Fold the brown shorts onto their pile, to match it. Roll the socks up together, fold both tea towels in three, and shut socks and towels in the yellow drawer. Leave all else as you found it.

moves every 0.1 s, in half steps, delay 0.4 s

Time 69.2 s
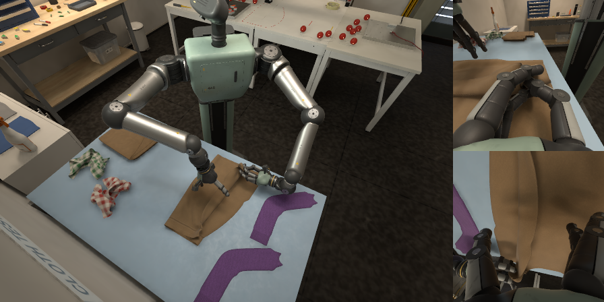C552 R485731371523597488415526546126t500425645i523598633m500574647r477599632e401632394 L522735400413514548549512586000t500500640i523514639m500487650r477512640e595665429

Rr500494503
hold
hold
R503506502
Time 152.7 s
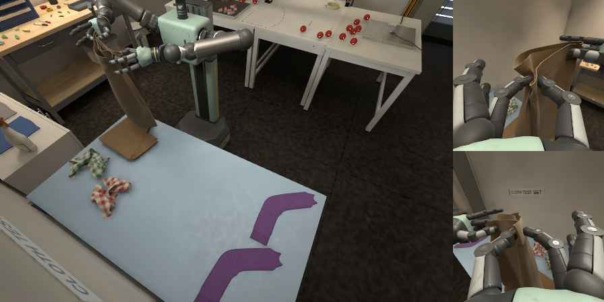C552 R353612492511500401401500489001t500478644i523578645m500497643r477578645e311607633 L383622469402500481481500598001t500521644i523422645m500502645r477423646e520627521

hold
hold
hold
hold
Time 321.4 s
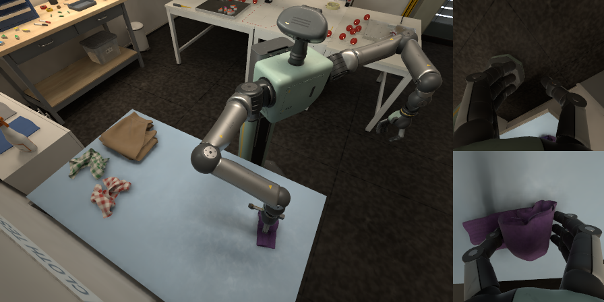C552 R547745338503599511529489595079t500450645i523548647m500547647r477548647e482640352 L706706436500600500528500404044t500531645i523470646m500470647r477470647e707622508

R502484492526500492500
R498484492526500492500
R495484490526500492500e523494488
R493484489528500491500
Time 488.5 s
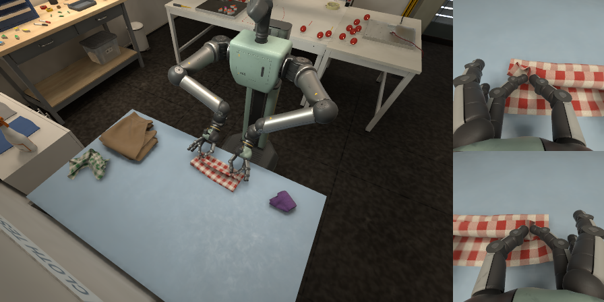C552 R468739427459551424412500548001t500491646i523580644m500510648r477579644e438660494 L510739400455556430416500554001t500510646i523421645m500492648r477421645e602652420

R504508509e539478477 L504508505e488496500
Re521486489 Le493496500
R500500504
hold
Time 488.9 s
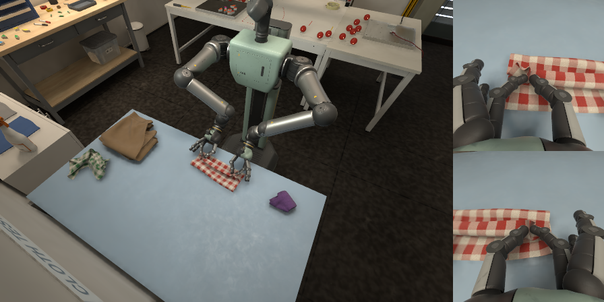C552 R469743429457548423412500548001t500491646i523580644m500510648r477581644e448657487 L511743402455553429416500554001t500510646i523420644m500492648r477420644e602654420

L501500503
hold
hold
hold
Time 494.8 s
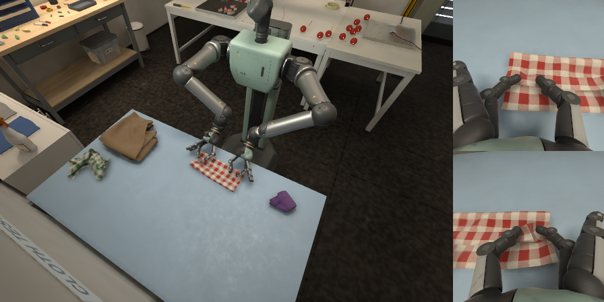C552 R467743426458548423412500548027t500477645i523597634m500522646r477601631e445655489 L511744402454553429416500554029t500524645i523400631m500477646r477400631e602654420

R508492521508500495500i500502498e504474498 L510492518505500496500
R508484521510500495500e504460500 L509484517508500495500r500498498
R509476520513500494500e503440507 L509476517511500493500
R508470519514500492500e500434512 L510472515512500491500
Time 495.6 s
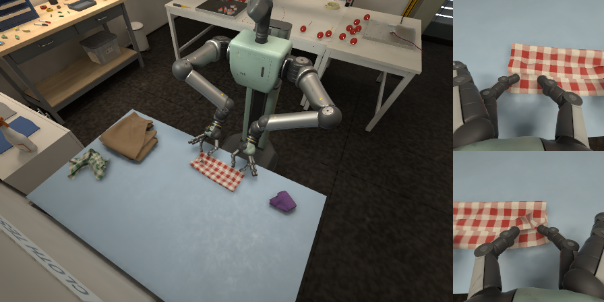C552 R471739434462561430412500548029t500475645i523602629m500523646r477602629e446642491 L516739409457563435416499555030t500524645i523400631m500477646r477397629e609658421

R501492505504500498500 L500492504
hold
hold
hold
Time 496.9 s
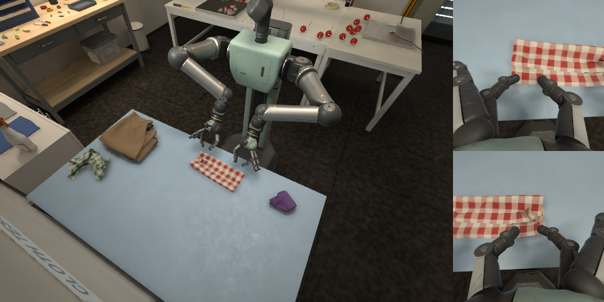C552 R472734438466571438412500548029t500475645i523602629m500523646r477602629e442635495 L518734412461570440416500554030t500524645i523400631m500477646r477397629e607655421

R447474510511500493500 L444482496513494487500t500512500m500488500e410442509
R449472511511500493500 L444484496511494486500t500512500m500489500e416446515
R449474511511500493500 L445488495513494487500e415452521
R448476509511500493500 L445490495513494487500e421464523
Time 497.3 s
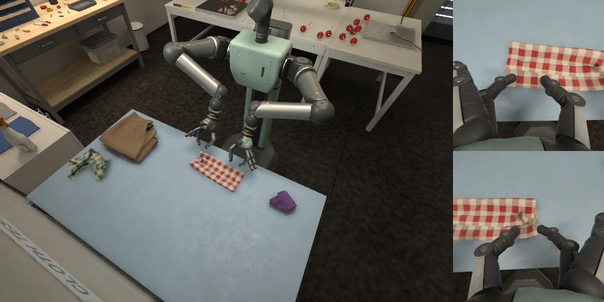C552 R464730439468575442413500548029t500475645i523602629m500523646r477602629e433632504 L509731410468577444414502552047t500533645i523400631m500468647r477397629e593648420

R448476509511500493500 L444494496513494487500e421484523
R448476509510500495500 L441500497514494485500e418488528
R448478509510500495500 L436504499514496485500e408492536
R447478510512500496500 L430506495513496487500e409504539
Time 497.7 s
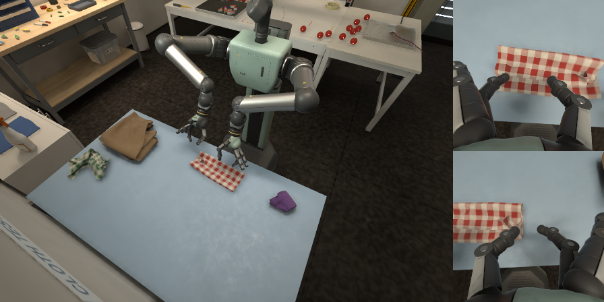C552 R453725441472581449412500548029t500475645i523602629m500523646r477602629e422629517 L497728409479584451412506548068t500543645i523400631m500458647r477397629e575637425

R447478510512500496500 L432512496513496487500e407520542
R448480509510500495500 L438518498514496485500e406524551
R451480508511500493500 L452522499515496486500e409526555
R454480507511500493500 L466524498513496487500e424530552
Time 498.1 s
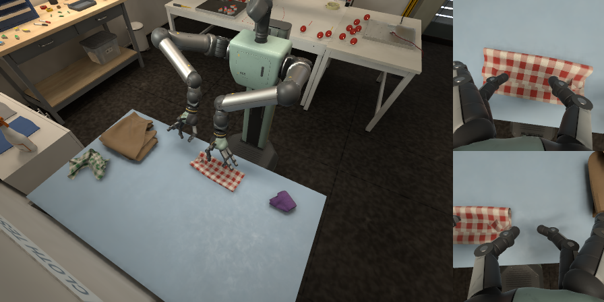C552 R441720443476586456412500548029t500475645i523602629m500523646r477602629e417627528 L483730408491591459412512545069t500544645i523400631m500458647r477397629e556636432

R458478503510500495500 L484532500510496492500
R464480502512500496500 L498540503508498495500
R474484501509500496500 L505538503
R486488501507500497500 L507532504503500499500
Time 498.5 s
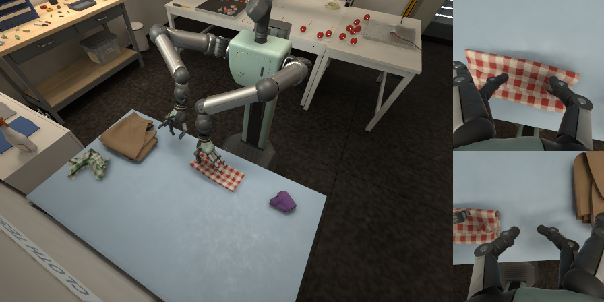C552 R429716445480591463412501548029t500475645i523602629m500523646r477602629e414627535 L472735407503595469412517544069t500544645i523400631m500458647r477397629e538641443

R495494501 L507518504
R499496502
hold
hold
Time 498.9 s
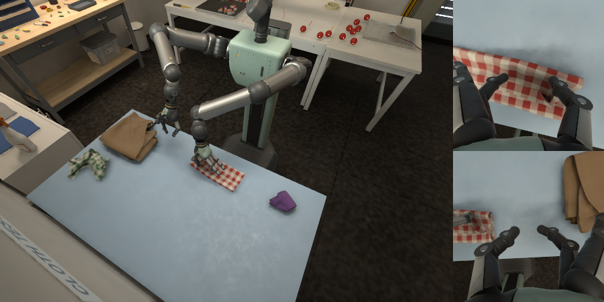C552 R423713445484594469412500548029t500475645i523602629m500523646r477602629e414626536 L472743408506596474412517544069t500544645i523400631m500458647r477397629e534647445

hold
hold
R504498500 L504498500
R505498499 L505498499
R505498499
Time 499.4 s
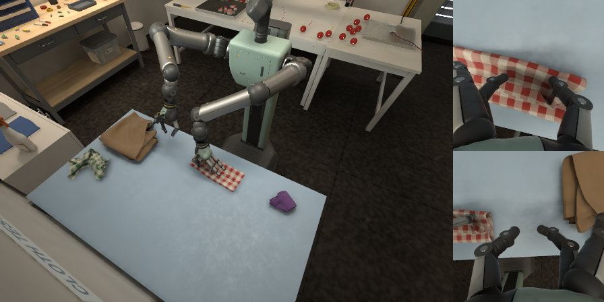C552 R423713445484594469412500548029t500475645i523602629m500523646r477602629e414626536 L472744408506596474412517544069t500544645i523400631m500458647r477397629e534647445

hold
L503498502
hold
L505498503
L508496507
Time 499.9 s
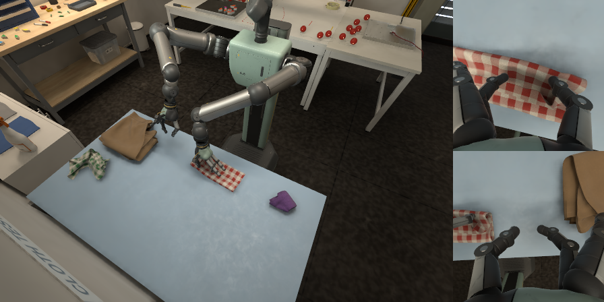C552 R423713445484594469412500548029t500475645i523602629m500523646r477602629e415626535 L472744408506596474412517544069t500544645i523400631m500458647r477397629e534647444

L512494512
L515496514499500502500
L517498518
L516500519499500502500
L516500519497500501500
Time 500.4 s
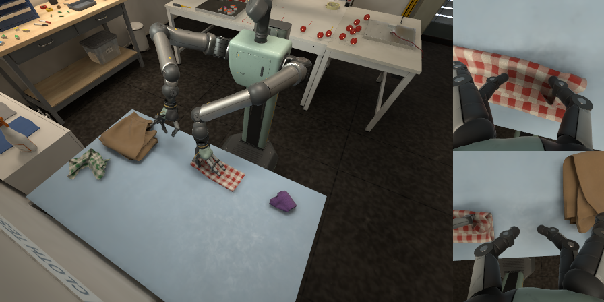C552 R423713445484594469412500548029t500475645i523602629m500523646r477602629e415626535 L472744409506596474412517544069t500544645i523400631m500458647r477397629e535646443

L515502521496500502500
L514502520496500502500
L514502520496500502500
L514500523495500504500
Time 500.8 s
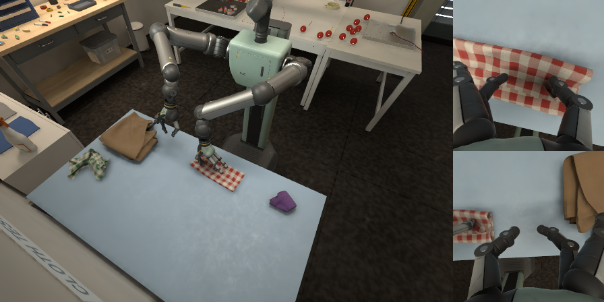C552 R423713445484594469412500548029t500475645i523602629m500523646r477602629e415626535 L476744413505596472412517544069t500544645i523400631m500458647r477397629e539645441

L515500521492500505500
L514500520492500505500
L513500522492500505500
L514500520492500505500
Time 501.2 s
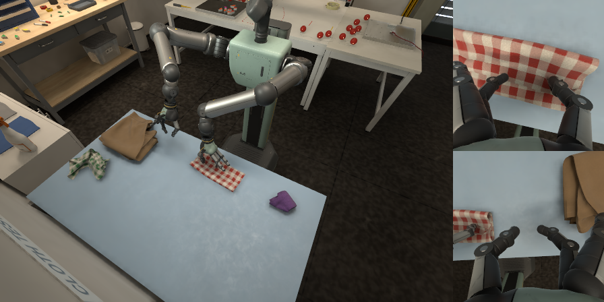C552 R423713445484594469412500548029t500475645i523602629m500523646r477602629e415626535 L478744417503595470411517543069t500544645i523400631m500458647r477397629e542643439

L514500520492500505500
L512500519493500503500
L511500516495500501500
L508500510
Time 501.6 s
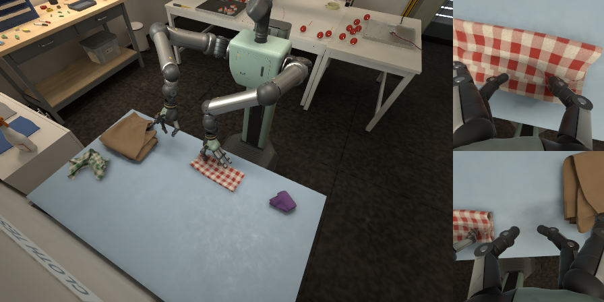C552 R423713445484594469412500548029t500475645i523602629m500523646r477602629e415626535 L480745421499593463411516542069t500544645i523400631m500458647r477397629e544642437

hold
hold
L502498501
hold
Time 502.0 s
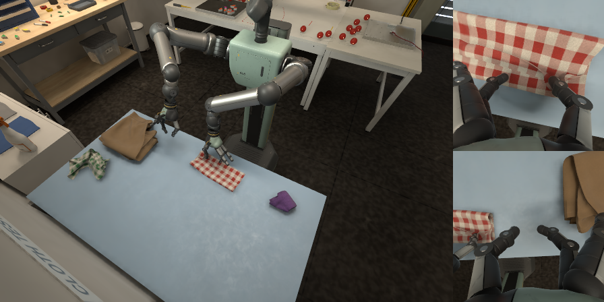C552 R423713445484594469412500548029t500475645i523602629m500523646r477602629e415626535 L482745424497591460411516542069t500544645i523400631m500458647r477397629e544642437

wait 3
L501500505496500502500
L503500511492500505500
L500502516490500505500
L498500520490500505500
L497500521490500505500
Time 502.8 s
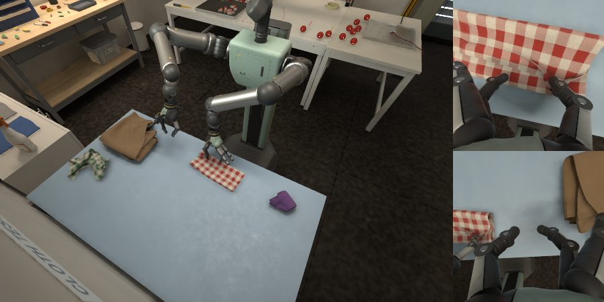C552 R423713445484594469412500548029t500475645i523602629m500523646r477602629e415626535 L482745424497591459411516542069t500544645i523400631m500458647r477397629e544642437

L495500520490500505500
L491502518490500505500
L489500519491500504500
L493500515493500503500
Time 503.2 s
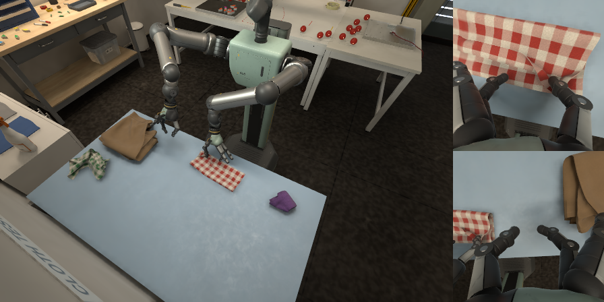C552 R423713445484594469412500548029t500475645i523602629m500523646r477602629e415626535 L481745428494588453410515541069t500544645i523400631m500458647r477397629e541642439

L496498511495500504500
hold
hold
hold
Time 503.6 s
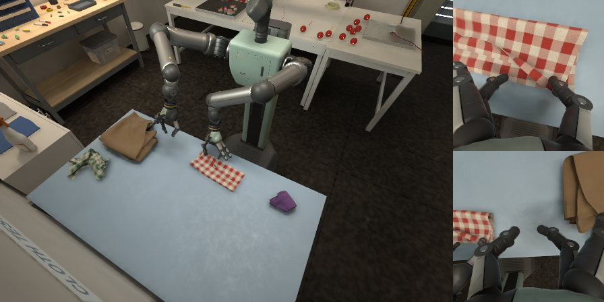C552 R423713445484594469412500548029t500475645i523602629m500523646r477602629e415626535 L479745432491584447409515540069t500544645i523400631m500458647r477397629e537643443

hold
hold
hold
L503498495498500499500t500501500m500499500
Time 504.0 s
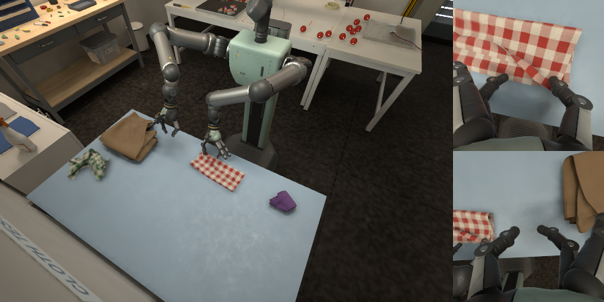C552 R423713445484594469412500548029t500475645i523602629m500523646r477602629e415626535 L478745432490583446409515539069t500544645i523400631m500458647r477397629e536643443

L506496487499498497500t500505500m500495500
L509494482498496496500t500508500m500492500e498494503
L513494478498496496500e496486507
L515494479e504484500
L520496479498500499500e509486496
L522498478e511490493
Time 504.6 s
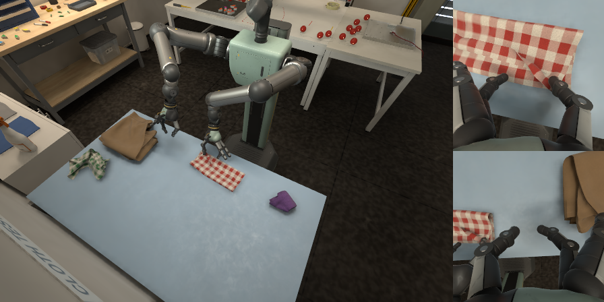C552 R423713445484594469412500548029t500475645i523602629m500523646r477602629e415626535 L479745430492583445409517538076t500548645i523400631m500454647r477397629e536642443

L522498478
L524498479498498499500
L524500479
L525500482497500501500
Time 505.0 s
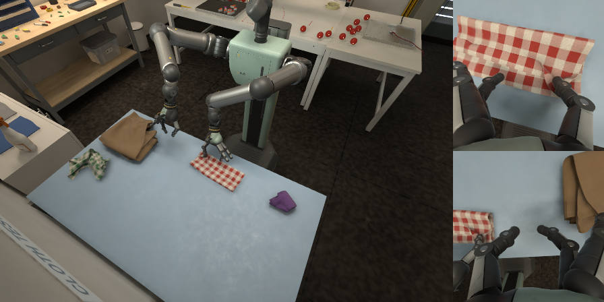C552 R423713445484594469412500548029t500475645i523602629m500523646r477602629e415626535 L482745426494583444409518537084t500552645i523400631m500450647r477397629e538639443

L525498482
L525498482
L526498483
L525500485
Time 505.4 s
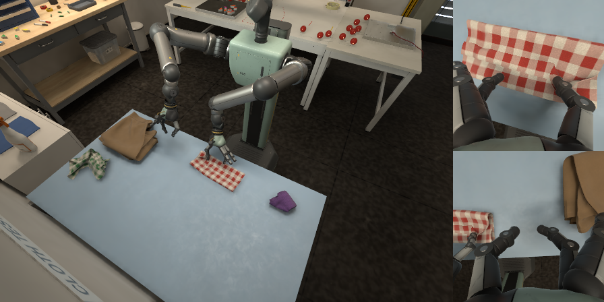C552 R423713445484594469412500548029t500475645i523602629m500523646r477602629e415626535 L487745420494582443409519536085t500552645i523400631m500450647r477397629e541638440

L524500484
L525500485497500501500e522508483
L526498483e525508482
L528500484
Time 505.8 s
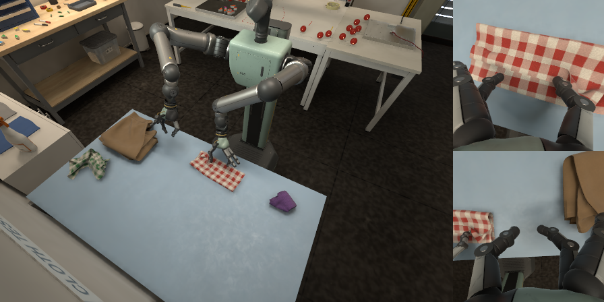C552 R423713445484594469412500548029t500475645i523602629m500523646r477602629e415626535 L492745417494582443409519536085t500552645i523400631m500450647r477397629e546637437

L528500484
L525498485
L525498485499500502500
L527498486
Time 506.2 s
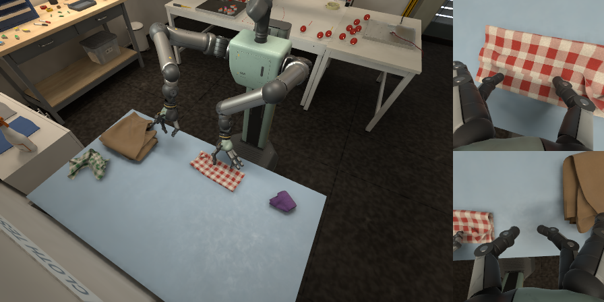C552 R423713445484594469412500548029t500475645i523602629m500523646r477602629e415626535 L497745413494581442409519536085t500552645i523400631m500450647r477397629e551638434

L528498484
L525498485
L525498485
L527498486
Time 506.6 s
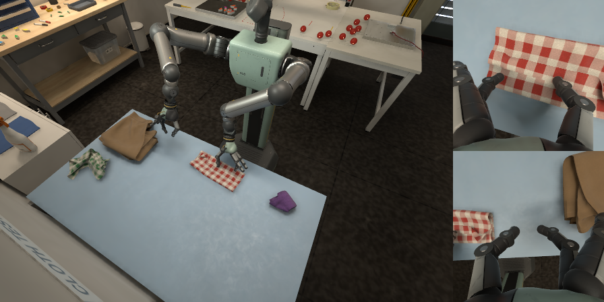C552 R423713445484594469412500548029t500475645i523602629m500523646r477602629e415626535 L502745410493581441409519536085t500552645i523400631m500450647r477397629e556637431

L527498486
L527498486
L526498488e529508487
L521500489e523512488
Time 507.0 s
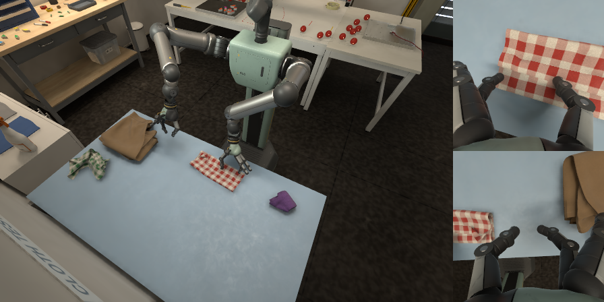C552 R423713445484594469412500548029t500475645i523602629m500523646r477602629e415626535 L507745407493581441409519536085t500552645i523400631m500450647r477397629e562636429

L516500493e513508494
hold
hold
L502498501
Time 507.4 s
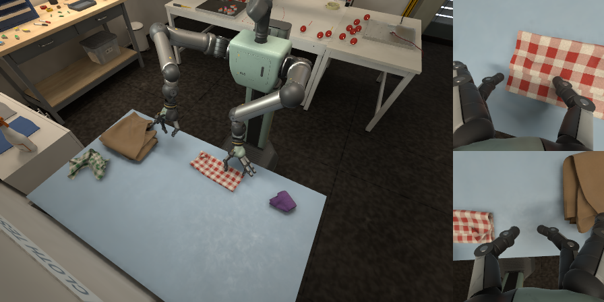C552 R423713445484594469412500548029t500475645i523602629m500523646r477602629e414626535 L513745403493581441409519536085t500552645i523400631m500450647r477397629e567637427

hold
R504500500t500498500m500502500 Lt500497500i500498498m500502500
R510504499t500495500m500505500 L503494499t500494500m500505500
R518510497m500505500 L501490498503500499500t500490500m500509500
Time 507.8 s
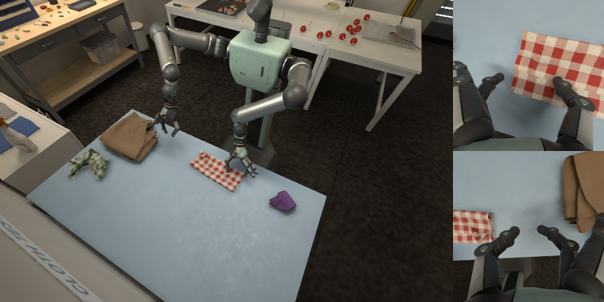C552 R423713445484594469412500548029t500475645i523602629m500523646r477602629e415626535 L514745403493581441409519536085t500552645i523400631m500450647r477397629e568637426

R526518495501502503500 L502488497504500500500t500490500i500497497m500511500
R530524492 L501486494506502501500t500492500m500512500
R534524490500500504500 L502486492506502501500t500494500m500512500e528502491
R534524490 L503486490507502500500t500495500m500511500e528504491
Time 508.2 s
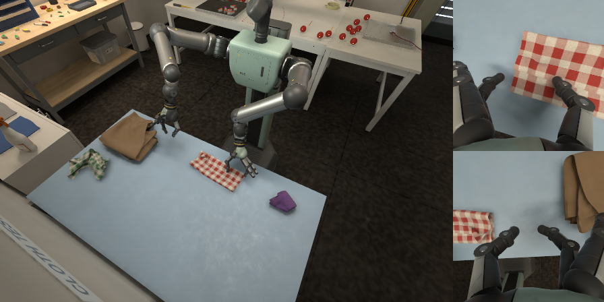C552 R425714444484594469412500548036t500472645i523602629m500526646r477602629e415626534 L514744403494581442409519536076t500547645i523401632m500454647r477397629e569636426

R534524490499500502500 L506490490507502500500t500493500m500505500e530512490
R534522490499502502500 L504490489506502501500t500490500m500504500e528510491
R533522492 L506494490506502501500t500497499i500497497m500505499r500501501e523510493
R532522489498500503500 L504492489506502501500m500501500r500501500e519504495
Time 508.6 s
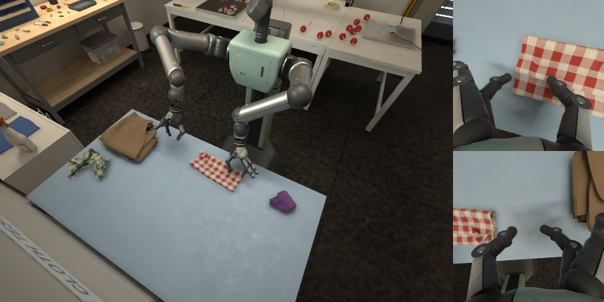C552 R430719442481593470412498548039t500471645i523602629m500528646r477602629e417628528 L514742401493583445409517538057t500540645i523401632m500466647r477397629e574635425

R533522487498500503500 L506496487507502500500t500498500m500501500r500501500
R535522488 L505498484507502500500t500497500m500503500
R536520487501500503500 L507498481506502501500t500492499i500498498m500511498r500501501
R537520485500500504500 L509498477506502501500t500498500i500496496m500499500r500499500
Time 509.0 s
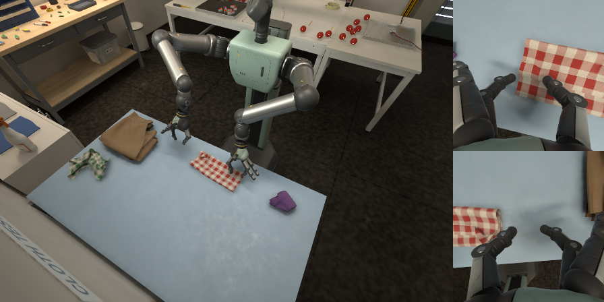C552 R438725439479593469413497549039t500471645i523602629m500528646r477602629e420629521 L515740398491586450410514540044t500534645i523401633m500472646r477398630e580636424

R539520482498502503500 L510500476506502501500t500499500i500497498
R538520483 L511502474506502501500i500497498m500494501
R537520485499500502500 L511504474508502502500i500496496
R534520486498500503500 L510504476508502502500i500497497
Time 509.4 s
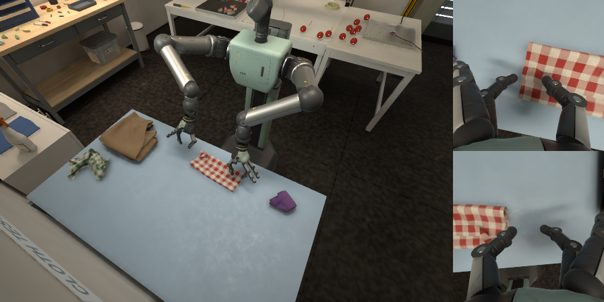C552 R446730436477592469413495549039t500471645i523602629m500528646r477602629e424632513 L516740394490589455410512543034t500529644i523402634m500478646r477398630e584637423

R531520488 L511504481506502501500i500496497
R526522492499500502500 L509506485506502501500
R522526499498500503500e523514474 L508512491507500500500i500497497
R517528506 L505520499505500499500
